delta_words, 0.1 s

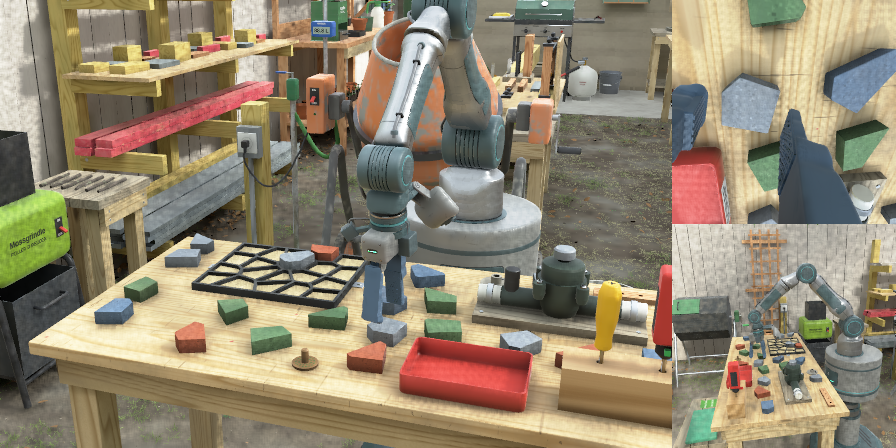R 98 561 1221, 8 99 12, 53 -15 84, 67. Base. Camera 625, 0 33 95, 100 1 0

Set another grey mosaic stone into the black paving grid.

R left 1 down 8 near 2 tipaway 0 B500500500
